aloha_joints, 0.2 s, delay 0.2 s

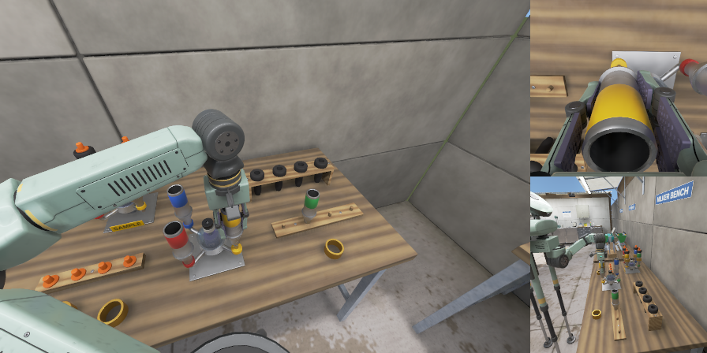R joints -63 104 68 131 65 96 107, 552 -36 187, 0 0 -100, -1 100 0, 40. Torso joints 618. Base. Head -17 40. Camera 238 -24 597, 73 -22 -64, -29 -96 0
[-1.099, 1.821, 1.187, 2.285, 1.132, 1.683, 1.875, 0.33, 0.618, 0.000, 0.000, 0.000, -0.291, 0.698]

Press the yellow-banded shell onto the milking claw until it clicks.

[-1.104, 1.821, 1.205, 2.293, 1.143, 1.667, 1.878, 0.26, 0.618, 0.000, 0.000, 0.000, -0.291, 0.698]
